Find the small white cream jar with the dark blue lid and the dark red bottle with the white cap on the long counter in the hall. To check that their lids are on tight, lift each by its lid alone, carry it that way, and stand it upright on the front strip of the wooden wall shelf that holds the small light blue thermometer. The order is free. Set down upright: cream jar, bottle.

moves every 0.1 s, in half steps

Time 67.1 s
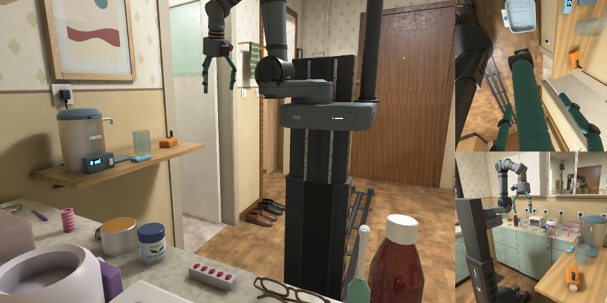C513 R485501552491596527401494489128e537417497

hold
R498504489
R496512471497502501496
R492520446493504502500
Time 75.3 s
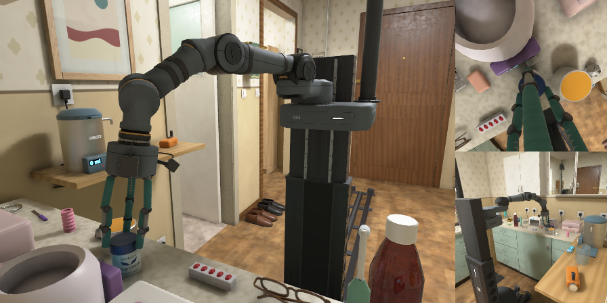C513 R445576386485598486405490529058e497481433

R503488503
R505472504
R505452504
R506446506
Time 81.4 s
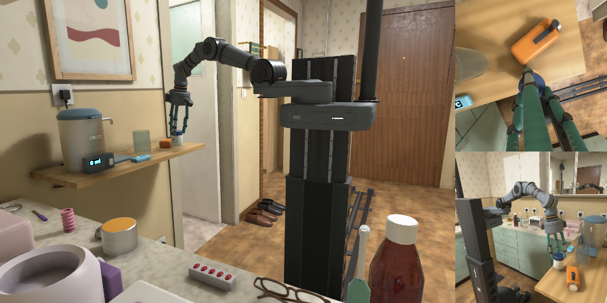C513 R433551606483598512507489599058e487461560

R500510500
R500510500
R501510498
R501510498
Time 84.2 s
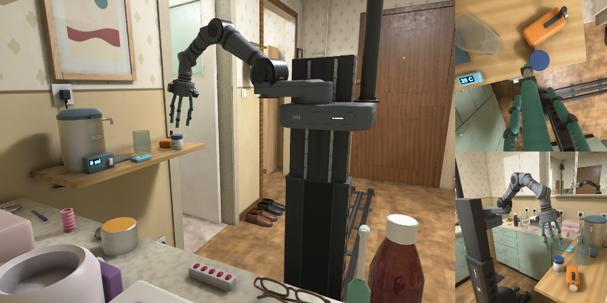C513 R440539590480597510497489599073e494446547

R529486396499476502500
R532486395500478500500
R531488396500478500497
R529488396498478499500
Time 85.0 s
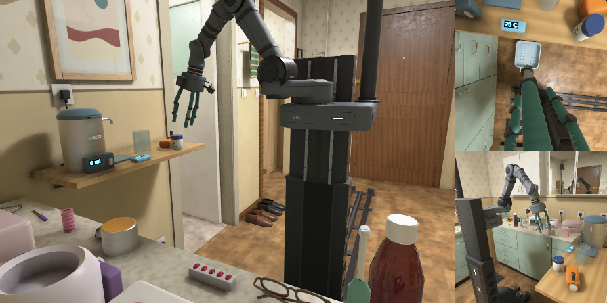C513 R454533543473596503464488593071e511428515

R529488396498478499500
R531488398499478502500
R531488396499478502497
R533488397499478502500
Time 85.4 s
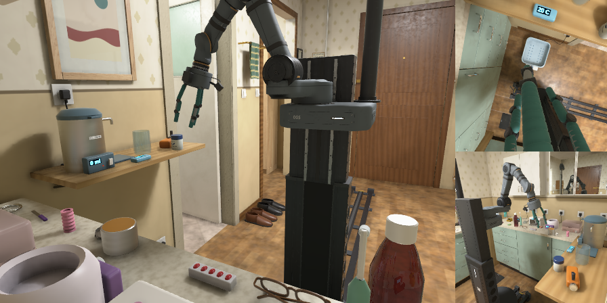C513 R461530520471596498450486585068e520423501

R533488397497478501500
R533490397497476501500
R535490398500476500500
R537490399499478502500
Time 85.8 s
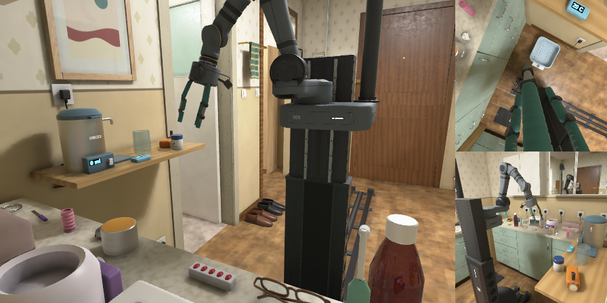C513 R469528498470595493436485575068e531419489

R539490399499478502500
R541490400499476502500
R541492400499476502500
R543492399499476502500
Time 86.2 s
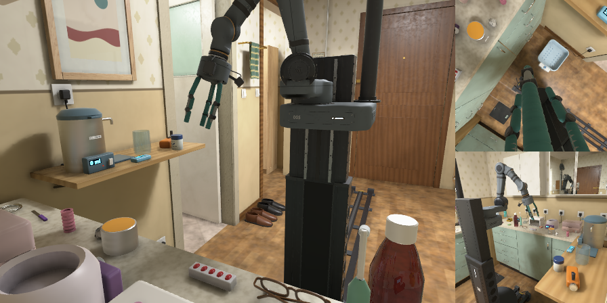C513 R479526476470595488424483563067e544418479

R544492401499476502500
R546494402497476501500e546500468
R546494402498478499500
R551494401498478499500
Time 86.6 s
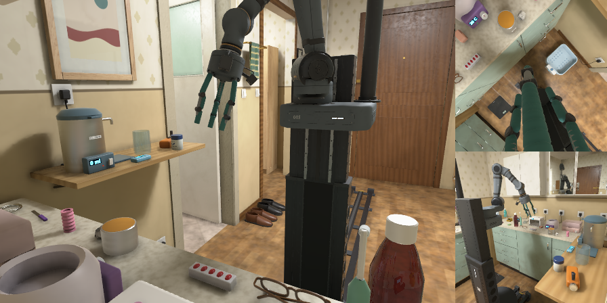C513 R489525454471594483414483549067e554418472

R551494401498476499500
R550496403498476499500
R553496402498478499500
R556496405497478501500
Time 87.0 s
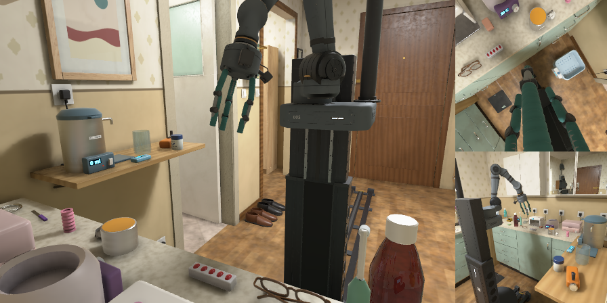C513 R501524433475594478407483533068e561418468

R558496406497476501500
R557496408498476499500
R557498408498476499500
R560500407497476501500
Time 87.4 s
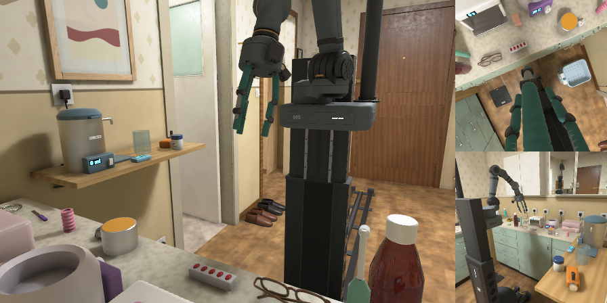C513 R514523412479594474403483516068e565418463

R561500407496476501500
R563500410496474499500
R560500411498472499500
R561502409497470501500
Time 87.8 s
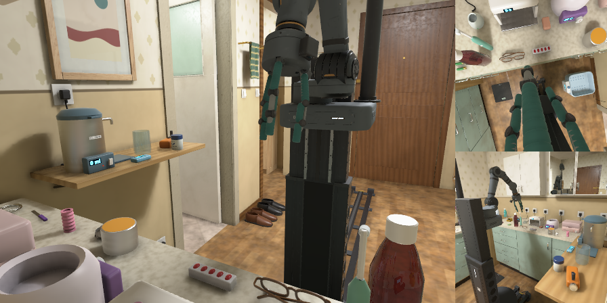C513 R528524392485594469402483496068e568420455

R561504407497468501500
R561504409496466499500
R557506412496466499500
R555508414498470499500
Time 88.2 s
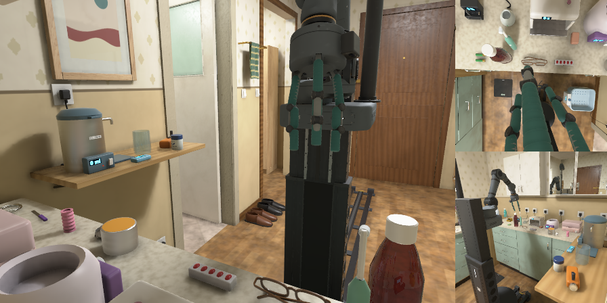C513 R541525373493594466406482472068e568424445

R554510415498478499500
R556514412498488499500
R554518411498494499500
R548526415500496500500
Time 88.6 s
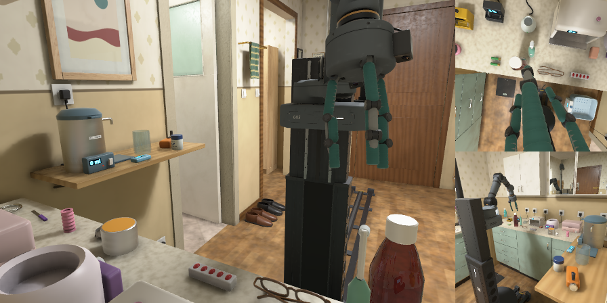C513 R554529354496594466408483464068e570431431

R541532423500496500500
R527532444
R514526467498498499500
R504514484
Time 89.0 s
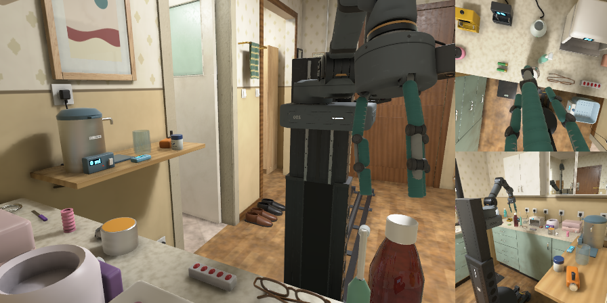C513 R560535343496594467409483461067e572440420

hold
hold
R497498501500500500500
R500500500
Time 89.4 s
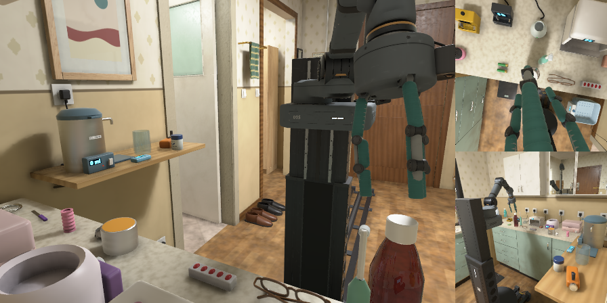C513 R559535343496594467409483461067e572440420

hold
R500502500
R498512495
R498524489
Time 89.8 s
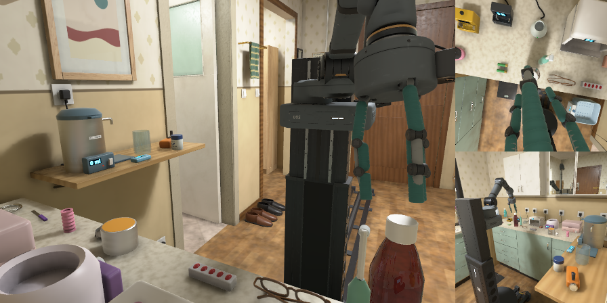C513 R559537342496594467409483461067e572441419

R498530487
R498532487
R498528489
R499520491
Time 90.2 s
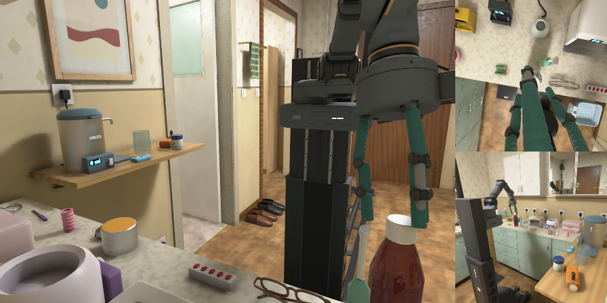C513 R559543339496594467409483461068e571446415

R499512496
hold
hold
hold
R500500500500500500460
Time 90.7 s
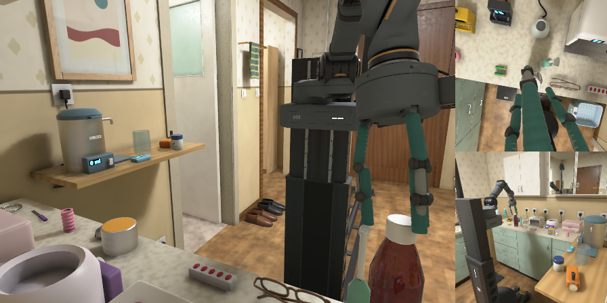C513 R559544339496594467409483461068e571447414

R500502500500500500460
R500502500500500500460
R500502500500500500461
R500500500
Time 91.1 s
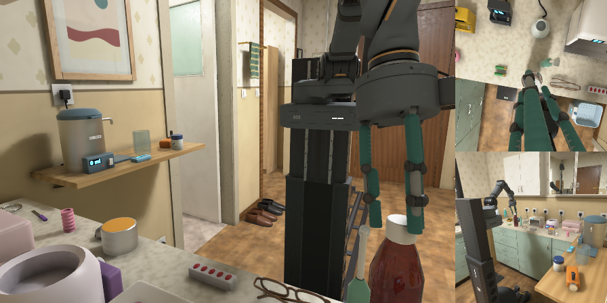C513 R559545339496594467409483461042e571447414

hold
hold
hold
hold
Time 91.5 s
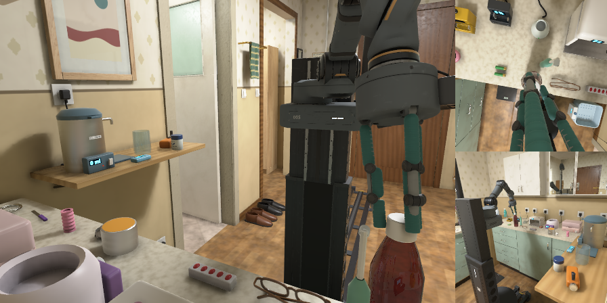C513 R559544339496594467409483461036e571447414

hold
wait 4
R500486500
R500470500
R499452497
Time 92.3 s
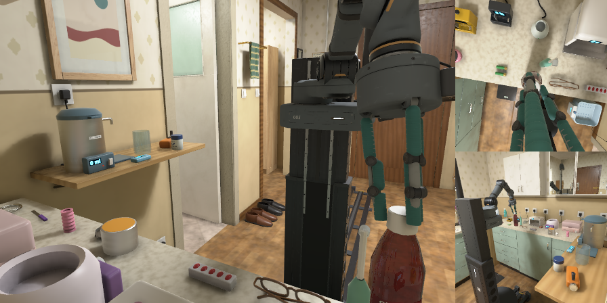C513 R559541339496595468409483461036e571446415

R499446502e507484515
R499454502
R503468499
R501484498
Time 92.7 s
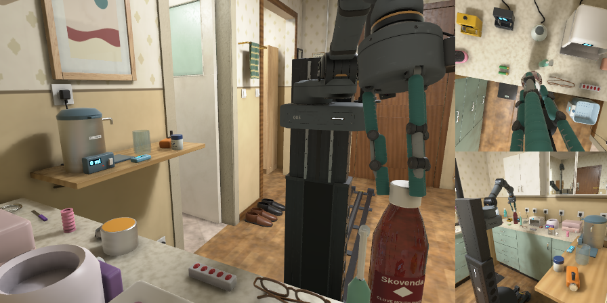C513 R559532339496594467409483461036e572443418

hold
hold
hold
hold
hold
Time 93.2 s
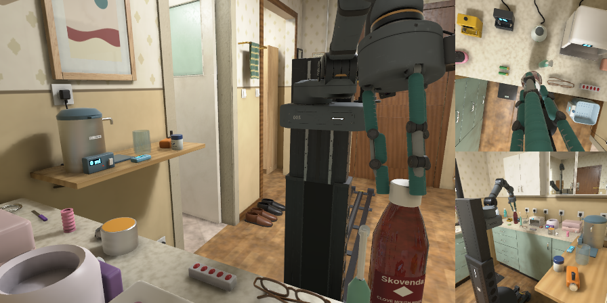C513 R559532339496594467409483461036e572443418

R506484517
R514470537500498500500
R520456561502496501500
R520446580503496499500
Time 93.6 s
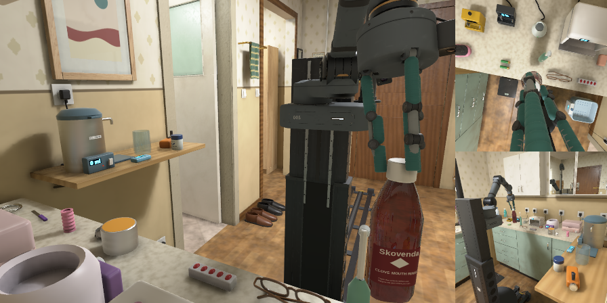C513 R562525348497594467410483460036e574436425

R515444588503496499500
R501448596504496499500
R485454599504498499500
R471462596503504499500
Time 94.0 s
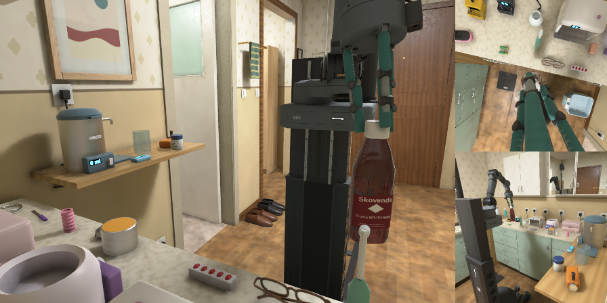C513 R561514369498594467411483458036e577424444

R461472590503518499500
R452480585503530499500
R440486582502532501500
R429490583504530501500
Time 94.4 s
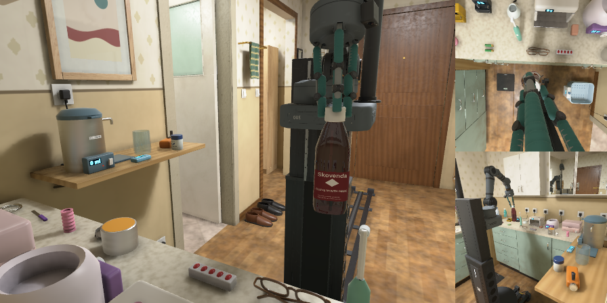C513 R550511388491594468404483477036e578419459

R424492585503528499500
R422494585503528499500e500494536
R420494584502526501500
R425494583502526501500
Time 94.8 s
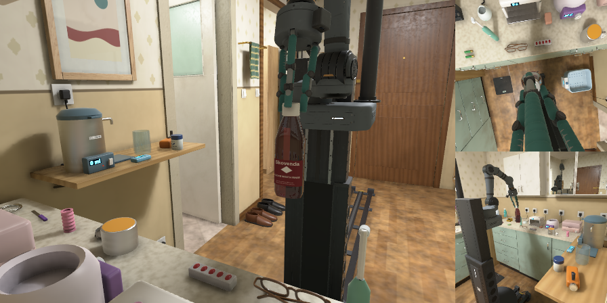C513 R533509406486595471401484496036e578417468

R425494583502526501500
R424494585502526501500
R424494585502526501500
R425494588502526501500
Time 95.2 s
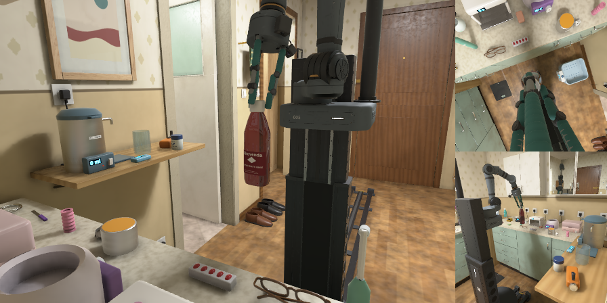C513 R517508424481595474402484515036e576417474

R427494588502524501500e487500500
R429496589502524501500e486500486
R431496590502526501500e480500486
R432496592502524501500
